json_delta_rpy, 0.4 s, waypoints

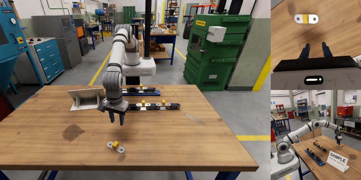R 780 -60 84, -1 0 -100, -38 -93 0, 40. Base. Camera 1267 33 551, -86 0 -51, 0 100 -1

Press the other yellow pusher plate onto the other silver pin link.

{"arm": {"position": {"x": 9.9, "y": -3.9, "z": -23.9}, "rotation": {"roll": 0.1, "pitch": -0.4, "yaw": -0.7}}}
